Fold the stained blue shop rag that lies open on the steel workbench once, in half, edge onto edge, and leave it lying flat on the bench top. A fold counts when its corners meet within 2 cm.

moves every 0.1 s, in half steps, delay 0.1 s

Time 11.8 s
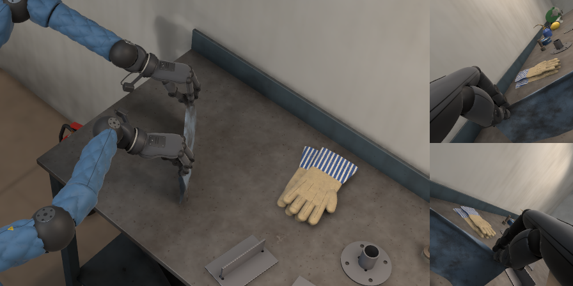C549 R510848527544590504590456495000t515539624i524548624m506551625r487548621e443811450 L513847581544590494410544500000t516462624i524450625m506450624r487452621e398799610

R424554499499500496500 L422554502
R426556499499500496500 L424556501500500498500e450544530
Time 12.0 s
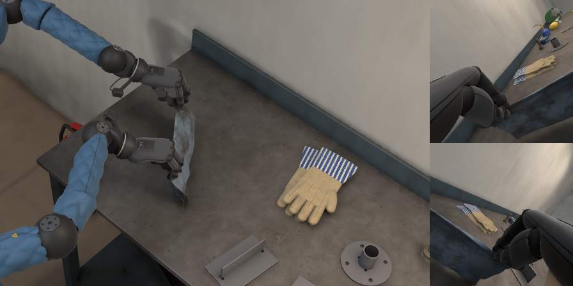C549 R502854527545589504589455496000t515539624i524548624m506551625r487548621e445815448 L505853581545589494411545500000t516462624i524450625m506450624r487452621e393804615

R427558497t508538479e502550501 L426556499499500496500e450534524
R427560495500502498500e499558504 L426560499501500496500e451532520
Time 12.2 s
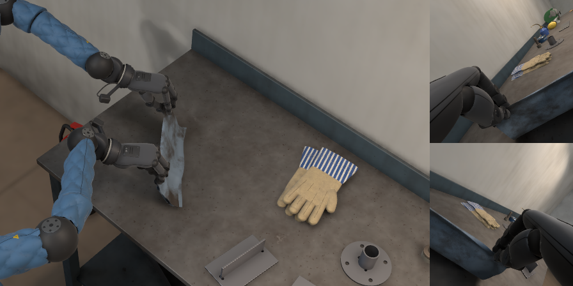C549 R494860528547588504588453496000t514539624i524548624m506551625r487548621e445818448 L497859581547588494412547500000t516462624i524450625m506450624r487452621e386809618

R427558497501502496500 L426560501e451534518
R426556499 L424558501500500498500e448536516
